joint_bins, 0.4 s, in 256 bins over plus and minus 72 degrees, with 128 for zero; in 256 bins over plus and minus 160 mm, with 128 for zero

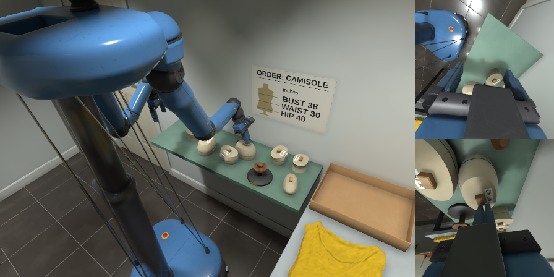R joints -9 21 64 -22 -90 -81, 549 -228 905, 0 -38 -92, 100 1 -1, 5. L joints 12 -3 118 2 -113 97, 401 281 1011, 4 -2 -100, 95 32 4, 94. Torso joints 831. Base. Camera -399 -753 1778, 60 51 -61, 59 -80 -10

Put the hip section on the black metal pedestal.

127 124 140 127 120 126 128 129 126 131 128 128 127 255 128 128 128 128
